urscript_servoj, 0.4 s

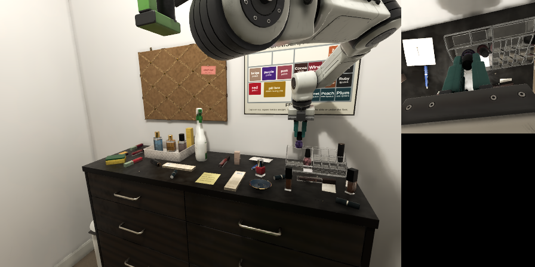R joints 41 97 -120 66 -76 53 21, 967 -99 152, 26 0 -97, 0 -100 0, 18. Torso joints 563. Base. Camera 16 -87 361, 88 43 -22, 43 -90 -5
servoj([0.7236, 1.6986, -2.0883, 1.1467, -1.3190, 0.9203, 0.3710])
rq_move(206)
set_torso([0.563])
set_base([0.000, 0.000, 0.0000])

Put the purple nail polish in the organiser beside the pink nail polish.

servoj([0.6989, 1.6316, -2.1178, 1.0964, -1.3486, 0.8812, 0.3664])
rq_move(255)
set_base([0.000, 0.000, 0.0003])
